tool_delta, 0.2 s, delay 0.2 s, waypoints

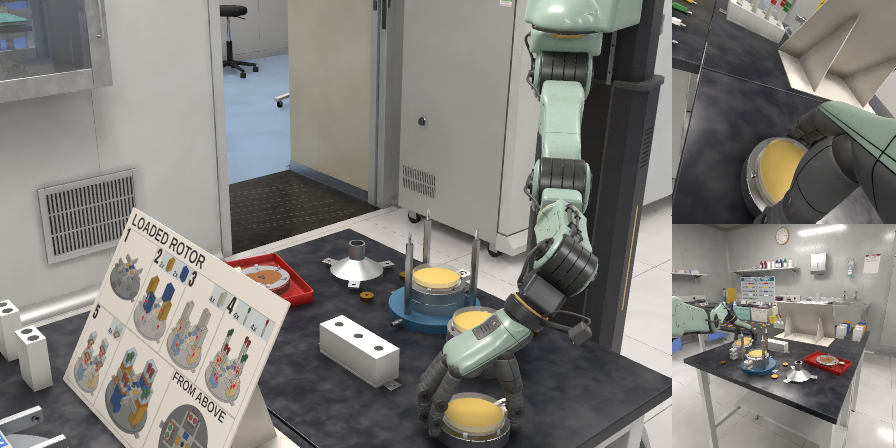R 202 727 1013, 0 100 -6, -99 0 -11, 100, tips 20 -1 149, 27 117 150, 5 118 150, -16 113 146. Base. Camera 749, 0 38 92, 100 0 0

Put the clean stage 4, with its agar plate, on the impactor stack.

R500500494500500498485t501524501i499483502m500492501r500500500 B500500500
